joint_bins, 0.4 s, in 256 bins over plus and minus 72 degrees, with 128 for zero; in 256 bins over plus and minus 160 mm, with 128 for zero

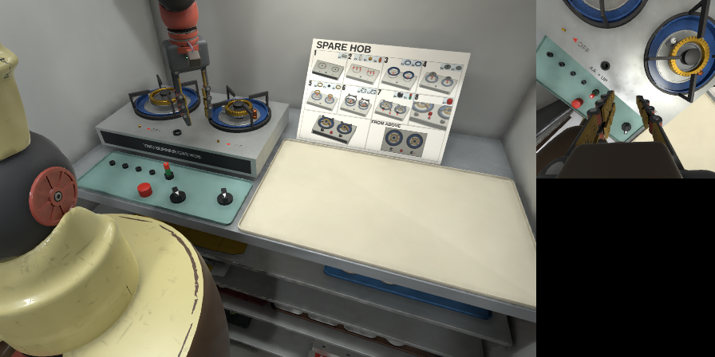R joints -5 8 35 96 1 41 -35, 548 48 976, 0 1 -100, 63 -78 0, 44. Torso joints 250. Base. Camera -120 -295 1381, 73 17 -66, 22 -98 -1

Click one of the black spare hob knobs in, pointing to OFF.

124 116 139 149 127 108 129 46 128 128 128 128
